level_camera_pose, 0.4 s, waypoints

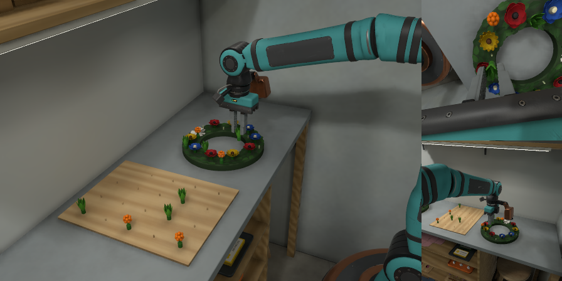R 64 580 1054, 0 100 0, -84 1 55, 20. Camera 692, -2 51 86, 100 4 0
R516645514500600500416501555020

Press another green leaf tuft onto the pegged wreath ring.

R516652513500600500416501555000
